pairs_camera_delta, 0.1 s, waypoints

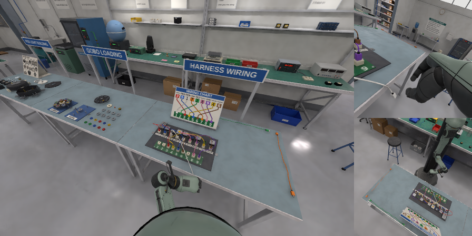R 106 402 764, 31 55 78, 95 -8 -32, 11, tips 19 35 148, 20 78 150, 8 52 90, -13 48 80. Base. Head 12 42. Camera 1661, 0 -74 -67

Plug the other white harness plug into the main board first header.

position x=+2 y=+25 z=+21 rotation rx=-1.9 ry=+2.4 rz=+2.3 grip=+1 thumb thumb_x=+0 thumb_y=+0 thumb_z=+0 index index_x=+0 index_y=+0 index_z=+0 middle middle_x=+0 middle_y=+0 middle_z=+0 ring ring_x=+0 ring_y=+0 ring_z=+0 | base forward=+0 left=+0 turn_left=+0.0 | head pan=+0.5 tilt=-0.5
